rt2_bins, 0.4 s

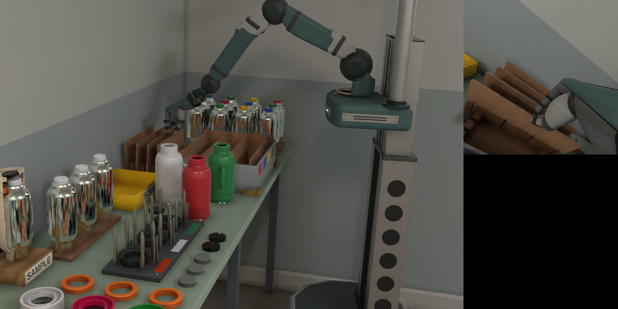R 722 -64 136, 15 8 -98, 96 -26 13, 1, tips 15 35 125, 16 59 126, 6 43 74. Base. Camera 312 2149 689, 8 -96 -27, -100 -9 4

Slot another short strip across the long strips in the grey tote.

0 128 128 115 128 128 128 252 128 128 128 128 128 128 128 128 128 128 128 128
